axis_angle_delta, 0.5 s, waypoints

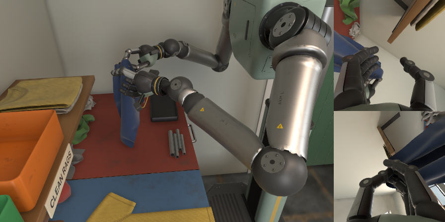R 553 -83 1153, 84 54 -5, -30 39 -87, 0, tips 0 0 141, 23 -4 142, 0 12 148, -23 -3 143. L 555 48 1146, 82 -57 -8, 35 38 86, 50, tips 0 35 145, 23 -33 146, 0 -33 146, -23 -33 147. Base. Camera 444 830 1511, -5 -84 -54, -100 7 -3

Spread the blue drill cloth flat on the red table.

right position: 0.0 0.0 0.0; thumb: 0.0 0.7 -0.4; index: 0.0 0.0 0.0; middle: 0.0 -1.5 -0.6; ring: 0.0 -0.1 -0.1
left position: 0.0 -0.1 -0.1; gripper: 5.0; thumb: 0.0 0.0 0.0; index: 0.0 0.0 0.0; middle: 0.0 -0.1 0.0; ring: 0.0 -0.1 0.0
base: 0.0 0.0 0.0
